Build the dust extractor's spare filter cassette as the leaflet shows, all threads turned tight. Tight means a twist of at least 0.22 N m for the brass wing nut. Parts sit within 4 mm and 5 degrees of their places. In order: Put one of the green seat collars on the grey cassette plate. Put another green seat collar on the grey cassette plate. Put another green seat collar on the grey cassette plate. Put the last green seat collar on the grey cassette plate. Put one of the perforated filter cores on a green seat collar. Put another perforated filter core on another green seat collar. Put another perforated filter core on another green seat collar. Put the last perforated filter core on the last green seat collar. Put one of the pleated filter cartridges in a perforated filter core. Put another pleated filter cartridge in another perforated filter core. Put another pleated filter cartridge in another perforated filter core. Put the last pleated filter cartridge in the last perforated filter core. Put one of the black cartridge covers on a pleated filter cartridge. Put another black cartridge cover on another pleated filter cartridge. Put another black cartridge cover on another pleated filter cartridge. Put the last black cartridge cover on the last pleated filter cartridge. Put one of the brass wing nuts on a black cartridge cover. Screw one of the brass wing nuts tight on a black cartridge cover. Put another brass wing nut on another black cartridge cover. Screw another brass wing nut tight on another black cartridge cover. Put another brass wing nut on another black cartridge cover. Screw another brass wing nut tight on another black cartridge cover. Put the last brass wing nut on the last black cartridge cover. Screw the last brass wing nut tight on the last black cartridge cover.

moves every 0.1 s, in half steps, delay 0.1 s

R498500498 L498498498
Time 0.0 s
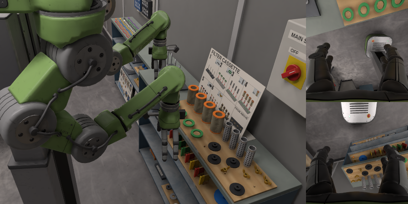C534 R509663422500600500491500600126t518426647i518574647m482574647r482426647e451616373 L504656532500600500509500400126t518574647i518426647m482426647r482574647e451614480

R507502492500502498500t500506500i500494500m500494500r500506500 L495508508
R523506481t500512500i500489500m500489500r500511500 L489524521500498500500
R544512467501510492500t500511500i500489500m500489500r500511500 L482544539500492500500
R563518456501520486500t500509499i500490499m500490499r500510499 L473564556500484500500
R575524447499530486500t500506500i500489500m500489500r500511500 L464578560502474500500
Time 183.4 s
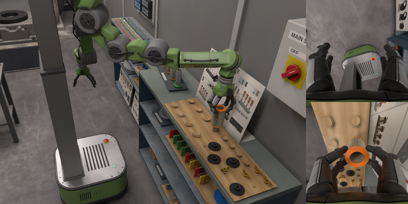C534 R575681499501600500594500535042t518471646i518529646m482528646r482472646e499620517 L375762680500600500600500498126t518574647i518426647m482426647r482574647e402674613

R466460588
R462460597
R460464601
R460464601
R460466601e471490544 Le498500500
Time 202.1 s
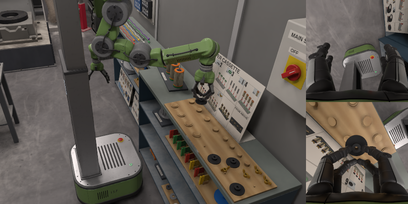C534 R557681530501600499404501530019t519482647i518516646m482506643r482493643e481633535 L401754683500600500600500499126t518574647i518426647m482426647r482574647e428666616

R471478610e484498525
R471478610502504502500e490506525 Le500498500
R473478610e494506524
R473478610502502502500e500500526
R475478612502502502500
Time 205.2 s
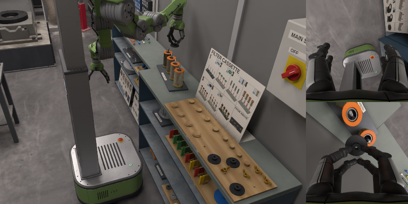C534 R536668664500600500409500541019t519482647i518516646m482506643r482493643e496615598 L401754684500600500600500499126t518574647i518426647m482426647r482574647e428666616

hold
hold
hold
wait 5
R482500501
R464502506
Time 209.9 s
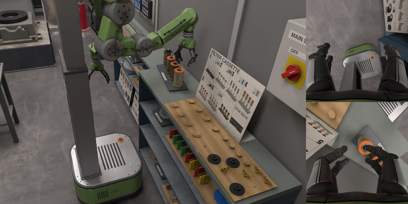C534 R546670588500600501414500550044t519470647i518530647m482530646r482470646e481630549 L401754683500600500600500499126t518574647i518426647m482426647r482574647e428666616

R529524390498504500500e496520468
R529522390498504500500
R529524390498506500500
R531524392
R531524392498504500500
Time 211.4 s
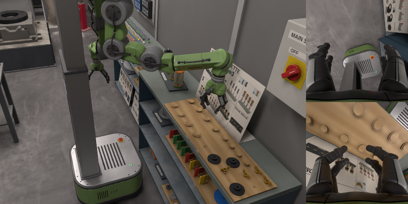C534 R570688507499600500421499561044t519470647i518530647m482530646r482470646e497633526 L401754683500600500600500499126t518574647i518426647m482426647r482574647e428666616

R535526394498504498500
R536526398
R532526410
R527526426
R519522451
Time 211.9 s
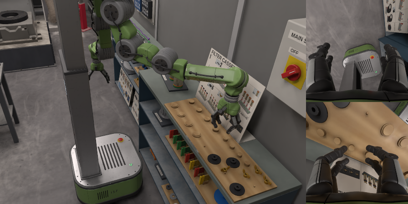C534 R580696478498600500422498563044t519470647i518530647m482530646r482470646e512628510 L401754683500600500600500499126t518574647i518426647m482426647r482574647e428666616

R510514473
R503506492
R500500500
R498500502500500498500
hold
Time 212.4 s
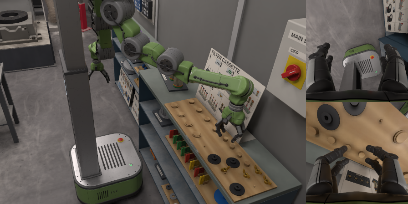C534 R582699473499600500422500563044t519470647i518530647m482530646r482470646e514627508 L401754683500600500600500499126t518574647i518426647m482426647r482574647e428666616

R498498500
hold
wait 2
R496496504
hold
R498498502
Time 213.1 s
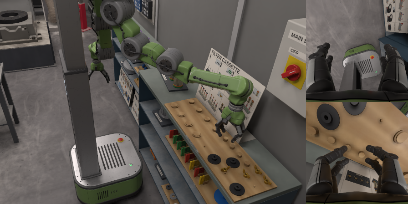C534 R582699473500600500422500563044t519470647i518530647m482530646r482470646e514628508 L401754683500600500600500499126t518574647i518426647m482426647r482574647e428666616

hold
hold
B499496500
B497486500
B495471499
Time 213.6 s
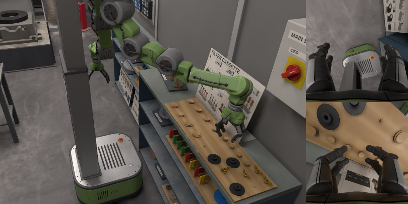C534 R582699473500600500422500563044t519470647i518530647m482530646r482470646e514628508 L401754683500600500600500499126t518574647i518426647m482426647r482574647e428666616

B492460499
B491454499
B491456499
B493464499
B495479500
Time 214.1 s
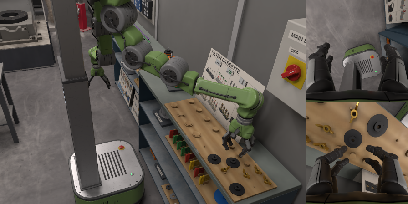C534 R586700448500600501423499563044t519470647i518530647m482530646r482470646e517628484 L405753659500600501600500498126t518574647i518426647m482426647r482574647e432666593

hold
hold
hold
hold
hold
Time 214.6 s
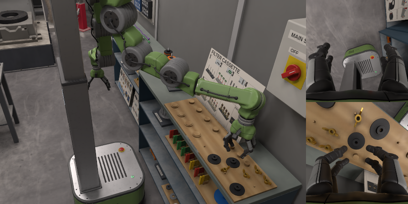C534 R586698449500600500423500563044t519470647i518530647m482530646r482470646e518628483 L405755659500600499600500499126t518574647i518426647m482426647r482574647e432666592

hold
hold
hold
hold
hold
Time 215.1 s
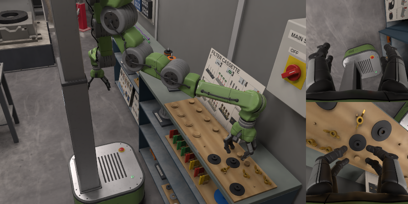C534 R586699448500600500423500563044t519470647i518530647m482530646r482470646e518628483 L405754658500600500600500499126t518574647i518426647m482426647r482574647e432666591

hold
hold
hold
hold
hold
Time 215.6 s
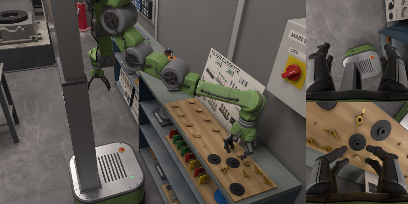C534 R586699448500600500423500563044t519470647i518530647m482530646r482470646e518628483 L405754658500600500600500499126t518574647i518426647m482426647r482574647e432666591

R496510504t500502500i500498500m500499500r500501500
R496526504t500505500i500495500m500496500r500505500
R496538504t500505500
R498538500t500505500i500495500m500496500r500504500
R498532500t500502500
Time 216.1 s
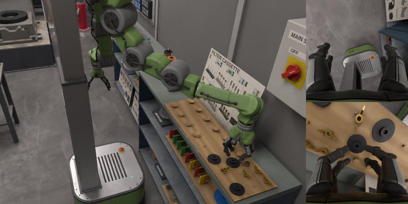C534 R586706448499600500423499563034t519475647i518525647m482526646r482475646e518630483 L405754658500600500600500499126t518574647i518426647m482426647r482574647e432666591

R498520500t500506498i500492498m500493498r500507498
R498510502t500501500i500499500m500499500r500501500
Rm500500501
Rt500497501i500504501
Ri500504501
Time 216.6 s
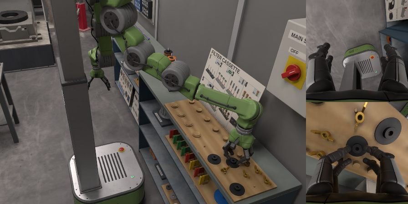C534 R586709448500600500423500563027t519478646i518521646m482524647r482477646e519630482 L405754658500600500600500499126t518574647i518426647m482426647r482574647e432666591

Rt500501501i500499501m500497500r500502501
Rt500504501i500497501m500495500r500508501
Rt500504500m500495500r500505500
Rt500506500i500495500m500495500r500506500
Rt500506500i500495500m500495500r500504500
Ri500495500m500495500r500504500
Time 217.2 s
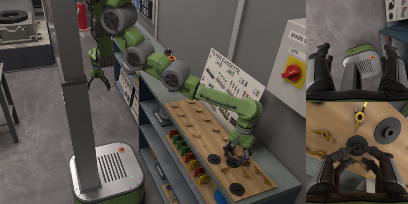C534 R586708448500600500423500563020t519482647i518519647m482518647r482483647e519630482 L405754658500600500600500499126t518574647i518426647m482426647r482574647e432666591

Rt500502499i500497499m500498499r500503499
Rt500505497i500491497m500494497r500507497
R496500502t500509496i500487495m500490496r500511495
R496482502i500486495m500490496r500510495
R496460504t500510496r500507497
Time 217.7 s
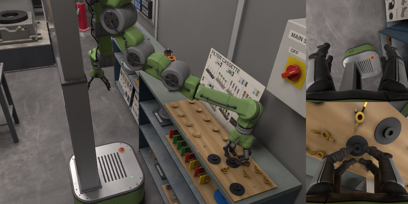C534 R586708448500600500423500563017t519484646i518518646m482509644r482493643e518630483 L405754658500600500600500499126t518574647i518426647m482426647r482574647e432666591

R491446519i500486495m500496498
R481446541
R470454572
R464460594
R461468607
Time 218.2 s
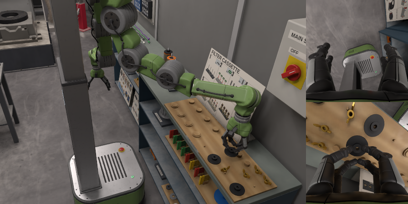C534 R582697459501600500423501563017t519484646i518518646m482507643r482494643e509633492 L405754658500600500600500499126t518574647i518426647m482426647r482574647e432666591

R463470609
R463474611
R463474609
R461476611
R463476611
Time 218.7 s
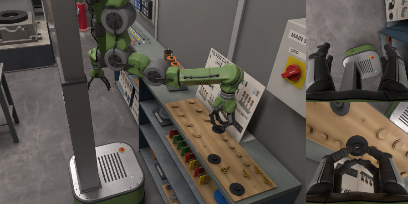C534 R573689487501600499423501563017t519484646i518518646m482507643r482494643e496637505 L405754658500600500600500499126t518574647i518426647m482426647r482574647e432666591

R465476610
R467476610e468492532 Le502500500
R467478610
R467478612
R467478612
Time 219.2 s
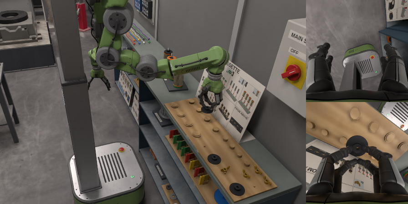C534 R565684512501600499423501563017t519484646i518518646m482507643r482494643e489637512 L405754658500600500600500499126t518574647i518426647m482426647r482574647e432666591

R469478612
R469478612
R471478612
R473478612
R473478612
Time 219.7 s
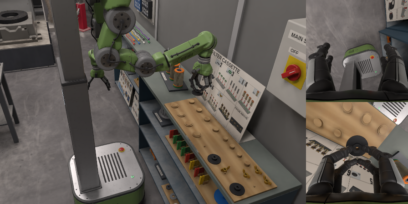C534 R557678544500600499423501563017t519484646i518518646m482507643r482494643e487635521 L405754658500600500600500499126t518574647i518426647m482426647r482574647e432666591

R473478612
R473478612
R475478612
R475476612e515472549 Le500500500
R477476612e515468553
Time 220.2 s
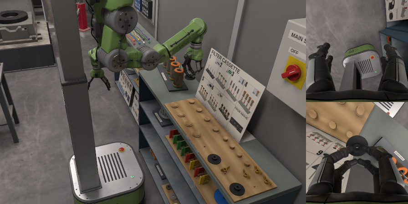C534 R550672574500600499423501563017t519484646i518518646m482507643r482494643e491631533 L405754658500600500600500499126t518574647i518426647m482426647r482574647e432666591

R477476612
R479478612
R479478612
R481480611
R481482611
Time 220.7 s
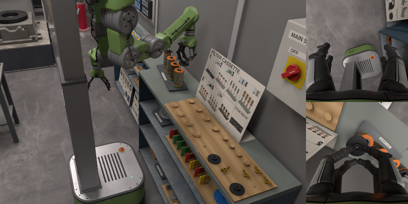C534 R545667603500600499423500563017t519484646i518518646m482507643r482494643e496624551 L405754658500600500600500499126t518574647i518426647m482426647r482574647e432666591

R481484613
R483488611
R484498601
R487506585
R493512553
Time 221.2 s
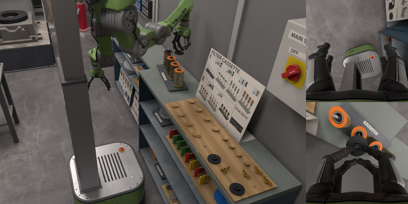C534 R540665631499600498423501563017t519484646i518518646m482507643r482494643e499616570 L405754659500600500600500499126t518574647i518426647m482426647r482574647e432666591

R498514524
R498512506
hold
hold
R500498498
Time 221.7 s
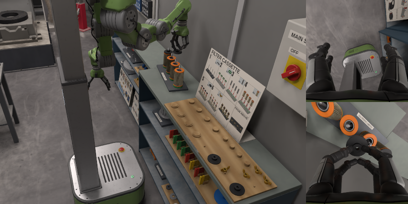C534 R540668637500600500423500563017t519484646i518518646m482507643r482494643e499616572 L405754658500600500600500499126t518574647i518426647m482426647r482574647e432666591

hold
hold
hold
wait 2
R485500511
R471502524502502498500
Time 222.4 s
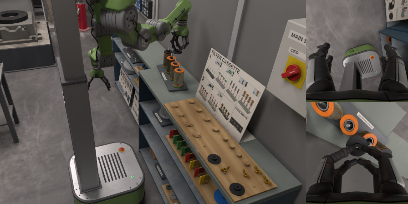C534 R540668637500600500423500563017t519484646i518518646m482507643r482494643e499616573 L405754658500600500600500499126t518574647i518426647m482426647r482574647e432666591

R462506532
R462512532502500498500
R473516522
R488520507
R498524498
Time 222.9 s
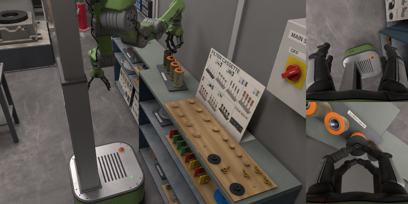C534 R532671645501600500423501564017t519484646i518518646m482507643r482494643e496617576 L405754659500600500600500499126t518574647i518426647m482426647r482574647e432666591

R500528496
R500540494
R500554496
R500556494
hold
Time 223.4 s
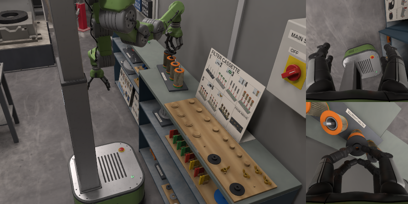C534 R532673645502600502423500564017t519484645i518517644m482507643r482494643e496616577 L404754658501600500600499498126t518574647i518426647m482426647r482574647e432666591

hold
hold
R500540494
R500526494
R500512494
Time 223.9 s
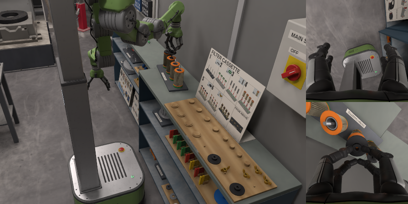C534 R532673645501600500423501564016t519484645i518516644m482507643r482494643e496616577 L405754658501600500600499499126t518574647i518426647m482426647r482574647e432666591

R500498494
R500492494
R500488494
R498486496
R498490496
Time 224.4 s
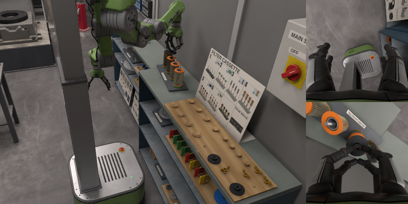C534 R532672645501600500423500564017t519484646i518517646m482507643r482494643e496617576 L405754659500600500600500499126t518574647i518426647m482426647r482574647e432666591

hold
hold
hold
hold
hold
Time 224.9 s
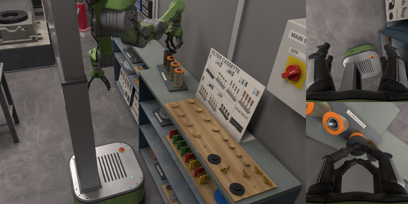C534 R532671645501600501423500564017t519484646i518517646m482507643r482494643e496617576 L405754659500600500600500499126t518574647i518426647m482426647r482574647e432666591

R498500494
hold
R500500494
hold
hold
hold
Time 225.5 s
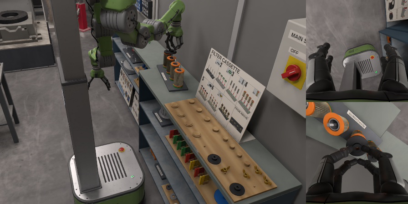C534 R532671644501600501423500564017t519484646i518517646m482507643r482494643e496618576 L405754658500600500600500499126t518574647i518426647m482426647r482574647e432666591

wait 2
R500500498498500500500
R500502498
R498506498
R498510498
R498510498
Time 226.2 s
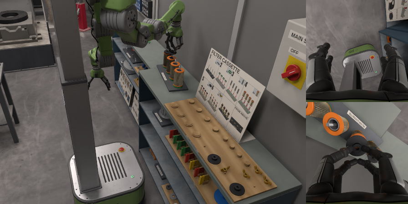C534 R532672644501600500423501564017t519484646i518517646m482507643r482494643e496617576 L405754659500600500600500499126t518574647i518426647m482426647r482574647e432666591

R500508496
R500510496t500509498i499485495
R500510496
R498510498
R498510498
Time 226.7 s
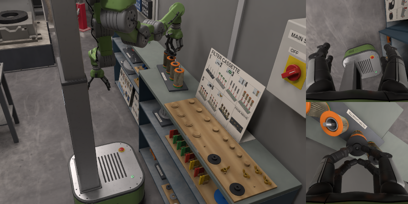C534 R532676644501600500423501564017t519484647i518517646m482507643r482494643e496618576 L405754658500600500600500499126t518574647i518426647m482426647r482574647e432666591

R498510496
R500508496t500510496i499487495m500497499r500503499
R500510496
R500510496
R498510498
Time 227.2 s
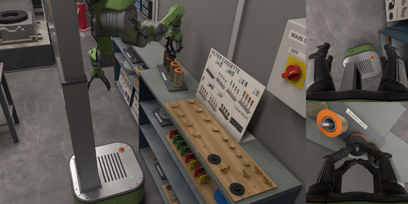C534 R532679644501600500423501564017t519484647i518517646m482507643r482494643e496619576 L405754658500600500600500499126t518574647i518426647m482426647r482574647e432666591

R498510498
hold
hold
hold
R500500496t500505498i499492497m500498499r500502499
Rt500501500i500499500m500499500r500501500
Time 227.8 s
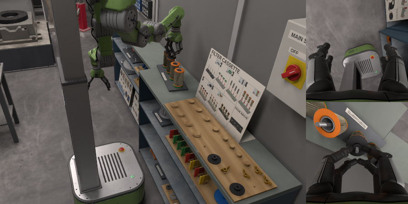C534 R532680644501600500423501564017t519484647i518517646m482507643r482494643e496620576 L405754658500600500600500499126t518574647i518426647m482426647r482574647e432666591

R500502496t500499500i500501500m500501500r500499500
Rt500498500i500501500m500502500r500498500
Rt500498500i500502500m500502500r500497500
R498496498t500497500i500502500m500503500r500497500
R498478498t500492500i500508500m500510502r500489502
R500456494t500487500i500514500m500517502r500482503
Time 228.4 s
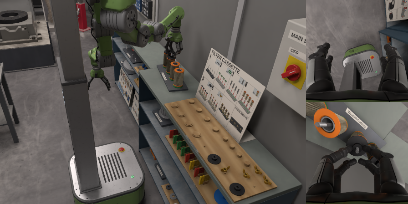C534 R532679644501600500423501564026t519479647i518522646m482512644r482489644e496619576 L405754659500600500600500499126t518574647i518426647m482426647r482574647e432666591

R504440474t500490499i500510500m500516502r500482502e501488484 Le500500502
R513436449i500504500m500512501r500488501
R521450419500504500500t500499500m500506501r500493501
R527472396500506500500
R529490384498508500500
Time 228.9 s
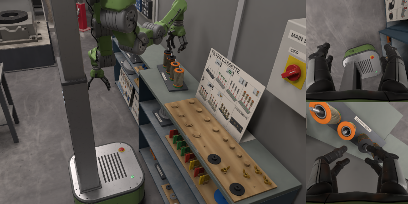C534 R536666630502600501424500565045t519469647i518530647m482529646r482471646e495622565 L405754658500600500600500499126t518574647i518426647m482426647r482574647e432666591

R531500384498508500500m500501500
R529506386496510502500
R527512386496510502500
R527514384498510500500
R529518382498510500500
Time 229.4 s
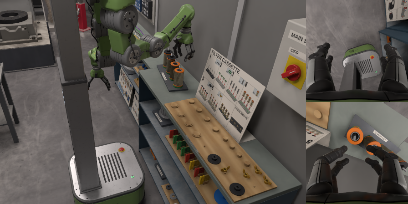C534 R544668601502600501430500571044t519470647i518530647m482530646r482470647e493630546 L405754659500600500600500499126t518574647i518426647m482426647r482574647e432666591

R527520382498510502500
R525522384496510502500
R525522384496510500500e484512441
R525522384498510500500e484512445
R523524384498510500500e485514449
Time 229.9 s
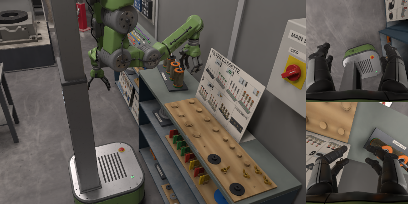C534 R551673571501600501437500577044t519470647i518530647m482530646r482470647e489634530 L405754658500600500600500498126t518574647i518426647m482426647r482574647e432665592

R521526384498512500500e485514453
R521524384498512500500e485512457
R521524384498510500500e487512461
R521524384498510500500e492512466
R519524387498510500500e494510468
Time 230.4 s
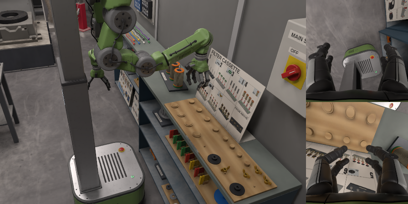C534 R556679545501600500443500582044t519470647i518530647m482530646r482470647e486637521 L405754658500600500600500499126t518574647i518426647m482426647r482574647e432665592

R517524387498510500500e494508470
R517524385498510500500e498506472
R517524385498510500500
R517524387498510500500
R515524387498510500500
